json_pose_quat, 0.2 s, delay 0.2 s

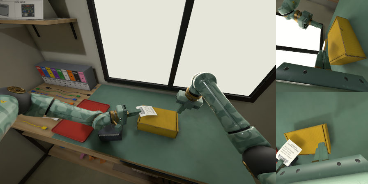R 588 -107 148, 7 20 -98, -1 -98 -21, 0. L 533 112 143, 58 -80 -12, -6 11 -99, 0. Base. Head 14 38. Camera 159 21 582, 76 19 -62, 24 -97 0
{"right": {"position": [0.588, -0.107, 0.148], "rotation": [0.103, -0.994, 0.010, -0.034], "gripper": 0.000}, "left": {"position": [0.533, 0.112, 0.143], "rotation": [0.211, -0.225, 0.714, -0.629], "gripper": 0.000}, "base": [0.000, 0.000, 0.000], "head": [0.245, 0.664]}

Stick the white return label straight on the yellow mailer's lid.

{"right": {"position": [0.588, -0.107, 0.147]}, "left": {"position": [0.565, 0.078, 0.141], "rotation": [0.072, -0.081, 0.755, -0.647]}}
